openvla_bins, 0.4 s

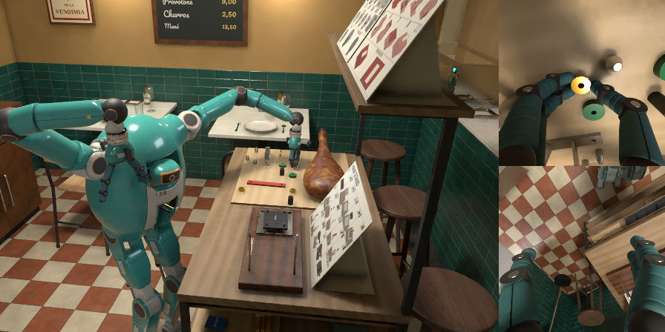R -372 64 1209, -1 91 42, 57 -34 75, 126, tips 0 -75 146, 12 74 147, -12 74 147. L 225 -16 2074, -1 91 42, -37 38 -85, 20, tips 0 20 146, 12 -19 147, -12 -17 147. Base. Camera 1767, 1 -91 -42

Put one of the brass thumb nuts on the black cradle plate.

128 128 128 128 128 128 255 128 128 128 128 128 128 128 128 128 128 118 122 128 128 128 6 128 124 127 128 131 127 128 131 127 128 128 128
